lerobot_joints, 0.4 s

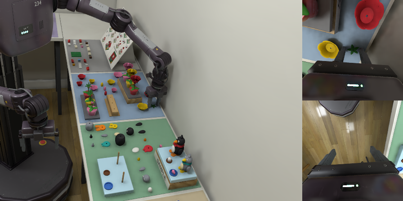R joints -10 2 -2 117 5 -107 42, 389 -224 88, 0 0 -100, 71 71 0, 110. L joints 69 38 -99 40 -64 6 64, 561 414 12, 0 -1 -100, 50 87 -1, 44. Torso joints 792. Base. Camera 1048 -773 975, -32 74 -59, 85 49 16
{"right_j1.pos": -10.2, "right_j2.pos": 1.8, "right_j3.pos": -1.9, "right_j4.pos": 117.3, "right_j5.pos": 5.2, "right_j6.pos": -107.0, "right_j7.pos": 42.2, "right_grip.pos": 100, "left_j1.pos": 69.5, "left_j2.pos": 38.4, "left_j3.pos": -98.6, "left_j4.pos": 40.4, "left_j5.pos": -63.8, "left_j6.pos": 5.6, "left_j7.pos": 64.5, "left_grip.pos": 40, "t1.pos": 792.4, "forward.pos": 0.0, "left.pos": 0.0, "turn_left.pos": 0.0}

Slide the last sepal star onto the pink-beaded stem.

{"right_j1.pos": -10.2, "right_j2.pos": 1.8, "right_j3.pos": -1.9, "right_j4.pos": 117.3, "right_j5.pos": 5.2, "right_j6.pos": -107.0, "right_j7.pos": 42.2, "right_grip.pos": 100, "left_j1.pos": 69.4, "left_j2.pos": 38.3, "left_j3.pos": -98.6, "left_j4.pos": 40.2, "left_j5.pos": -63.9, "left_j6.pos": 5.8, "left_j7.pos": 64.4, "left_grip.pos": 36, "t1.pos": 792.3, "forward.pos": 0.0, "left.pos": 0.0, "turn_left.pos": 0.0}
